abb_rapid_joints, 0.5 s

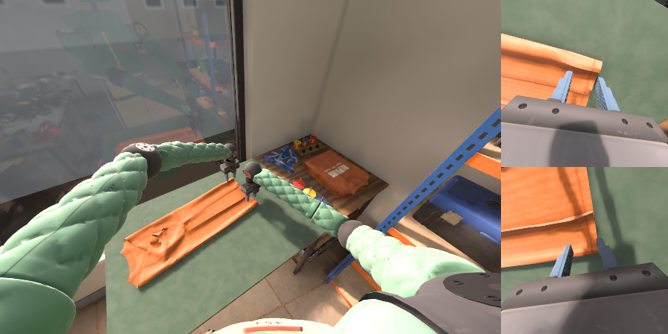R joints 30 26 -45 91 -138 95 12, 749 -146 56, -3 5 -100, 48 -88 -5, 44. L joints 77 2 -119 48 -81 62 76, 924 -51 57, -2 5 -100, 47 -88 -6, 43. Torso joints 916. Base. Head -12 43. Camera 149 -20 879, 71 -15 -69, -20 -98 0
T_ROB_R: MoveAbsJ [30.4,26.1,-44.8,90.7,-138.4,94.8,11.6], vmax, fine, tool0;
T_ROB_R: g_MoveTo 43.5;
T_ROB_L: MoveAbsJ [76.9,2.0,-119.4,47.9,-81.0,61.7,75.6], vmax, fine, tool0;
T_ROB_L: g_MoveTo 43.1;
Set_torso [915.6];
Set_base [0.0,0.0,0.0];
Set_head [-11.6,43.0];

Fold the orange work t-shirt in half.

T_ROB_R: MoveAbsJ [30.2,26.1,-45.0,90.3,-138.6,94.2,11.4], vmax, fine, tool0;
T_ROB_L: MoveAbsJ [76.2,1.5,-119.4,46.8,-81.1,61.5,75.1], vmax, fine, tool0;
Set_head [-11.7,43.0];
